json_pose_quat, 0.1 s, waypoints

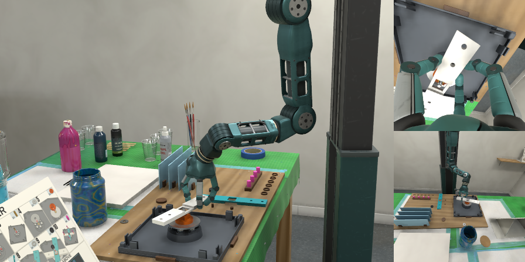R 349 52 111, 3 -3 -100, -85 52 -4, 38, tips 0 -45 153, 16 9 150, -16 9 148. Base. Camera 255 1608 753, 6 -97 -25, -100 -6 -3
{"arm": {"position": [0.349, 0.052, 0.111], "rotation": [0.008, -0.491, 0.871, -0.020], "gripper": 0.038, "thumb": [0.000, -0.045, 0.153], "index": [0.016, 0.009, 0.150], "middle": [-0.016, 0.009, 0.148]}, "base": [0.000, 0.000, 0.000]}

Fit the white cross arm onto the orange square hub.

{"arm": {"position": [0.348, 0.053, 0.109], "rotation": [0.003, -0.480, 0.877, -0.029], "gripper": 0.024, "thumb": [0.000, -0.013, 0.143], "index": [0.003, -0.008, 0.141], "middle": [-0.009, -0.002, 0.143]}}
